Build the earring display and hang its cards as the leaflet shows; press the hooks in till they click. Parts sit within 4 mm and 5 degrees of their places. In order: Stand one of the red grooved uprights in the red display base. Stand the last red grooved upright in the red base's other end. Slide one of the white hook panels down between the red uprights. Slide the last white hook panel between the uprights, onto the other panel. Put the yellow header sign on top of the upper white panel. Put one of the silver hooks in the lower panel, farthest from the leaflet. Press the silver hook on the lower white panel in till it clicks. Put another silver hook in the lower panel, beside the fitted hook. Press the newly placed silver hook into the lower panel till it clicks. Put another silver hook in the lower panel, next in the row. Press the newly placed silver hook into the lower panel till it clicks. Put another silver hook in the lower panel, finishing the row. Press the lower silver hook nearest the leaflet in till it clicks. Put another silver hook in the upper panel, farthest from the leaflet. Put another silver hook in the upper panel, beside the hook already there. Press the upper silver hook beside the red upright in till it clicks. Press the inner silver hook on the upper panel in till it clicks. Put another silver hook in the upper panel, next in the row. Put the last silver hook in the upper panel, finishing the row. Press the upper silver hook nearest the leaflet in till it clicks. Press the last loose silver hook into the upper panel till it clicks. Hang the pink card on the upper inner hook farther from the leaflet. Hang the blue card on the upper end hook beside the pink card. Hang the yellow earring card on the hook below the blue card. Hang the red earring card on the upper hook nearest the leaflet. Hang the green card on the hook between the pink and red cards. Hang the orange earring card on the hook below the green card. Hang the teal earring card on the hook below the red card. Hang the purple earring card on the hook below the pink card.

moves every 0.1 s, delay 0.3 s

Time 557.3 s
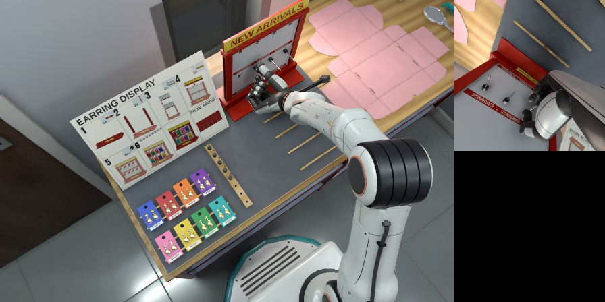C569 R523735413443505582503600496013t524542654i525590657m509561605r486557593l470555584e563623290

R494509506
R494510506t502506502
R493511507t502508502
R493511507t502510502
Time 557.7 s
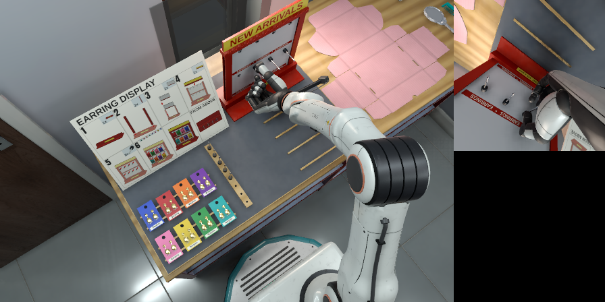C569 R523736414444504582502600497016t523538653i525590657m509561605r486557593l470555584e563624292

R492511507t503513502
Rt503515501
Rt503517501
Rt503519500
